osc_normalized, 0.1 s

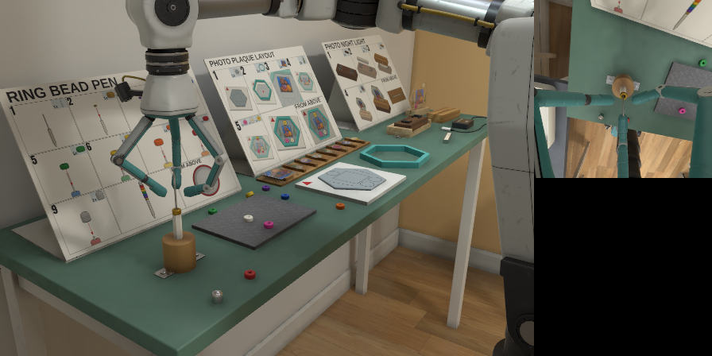R 479 234 104, 0 0 -100, -13 -99 0, 30, tips 0 -21 167, 19 11 167, -19 11 168. Camera -145 643 410, 68 -65 -34, -70 -72 0

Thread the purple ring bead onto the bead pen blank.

[0.026, -0.059, 0.051, 0.025, -0.052, 0.021, 0.66, 0.000, 0.000, 0.000, 0.000, 0.000, 0.000, 0.000, 0.000, 0.000]
